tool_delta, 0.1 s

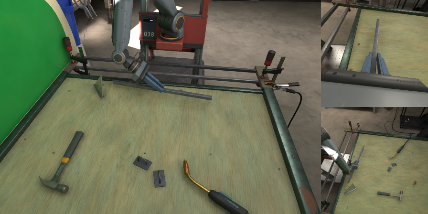R 5 729 933, 76 62 -20, -25 0 -97, 19. Camera 793, 0 68 73, 100 0 0

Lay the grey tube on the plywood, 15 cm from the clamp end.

R487528497498500500481
